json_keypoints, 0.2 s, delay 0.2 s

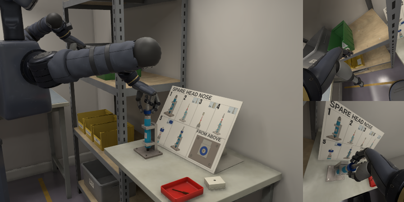R 471 -273 202, 0 0 -100, 76 -65 0, 31, tips 15 23 124, 24 69 125, 6 69 126, -10 43 56, -22 42 50. L 386 127 388, 0 0 -100, -100 0 0, 96, tips 15 12 123, 21 -106 124, 4 -106 125, -13 -107 122, -28 -104 102. Base. Camera -326 -1102 532, 68 69 -25, 71 -71 -1
{"right": {"points": [470.5, -272.6, 321.8, 451.3, -256.5, 201.8, 489.7, -289.3, 201.8], "thumb": [14.7, 23.5, 124.1], "index": [23.9, 69.1, 125.3], "middle": [5.8, 68.9, 125.6], "ring": [-10.4, 43.1, 55.6], "little": [-22.0, 42.3, 50.4]}, "left": {"points": [386.3, 127.2, 507.8, 327.9, 126.9, 388.0, 443.9, 127.0, 387.6], "thumb": [15.1, 12.0, 123.1], "index": [21.1, -105.7, 124.2], "middle": [4.0, -106.2, 125.3], "ring": [-12.5, -106.9, 121.5], "little": [-28.1, -104.4, 102.2]}, "base": [0.0, 0.0, 0.000]}

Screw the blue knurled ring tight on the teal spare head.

{"right": {"points": [468.9, -273.2, 321.6, 439.0, -275.9, 201.5, 499.4, -270.0, 201.7], "thumb": [14.6, 19.4, 124.1], "index": [23.9, 75.1, 125.3], "middle": [5.8, 74.9, 125.6], "ring": [-10.3, 40.8, 60.0], "little": [-21.1, 40.1, 57.6]}, "left": {"points": [385.3, 125.9, 508.5, 327.1, 125.8, 388.6, 443.1, 126.0, 388.4]}, "base": [0.0, 0.1, 0.000]}
